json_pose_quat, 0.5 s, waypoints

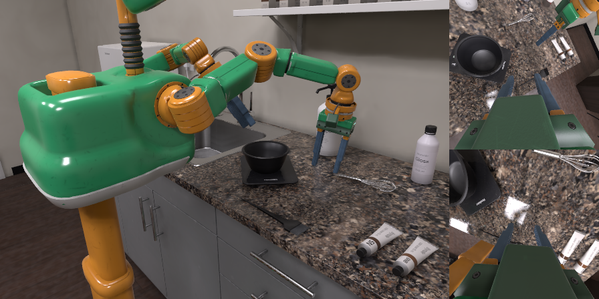R 421 -260 119, -1 17 -99, 29 -94 -16, 46. L 315 -79 219, 34 -47 -81, -34 -87 36, 45. Camera -282 -721 493, 58 72 -37, 77 -64 -4
{"right": {"position": [0.421, -0.260, 0.119], "rotation": [0.083, -0.986, -0.146, -0.007], "gripper": 0.046}, "left": {"position": [0.315, -0.079, 0.219], "rotation": [0.220, 0.943, -0.133, 0.210], "gripper": 0.045}}

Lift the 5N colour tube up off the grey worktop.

{"right": {"position": [0.368, -0.398, 0.100], "rotation": [0.022, -0.998, -0.052, -0.001], "gripper": 0.054}, "left": {"position": [0.358, -0.152, 0.213], "rotation": [0.325, 0.871, -0.200, 0.311], "gripper": 0.034}}
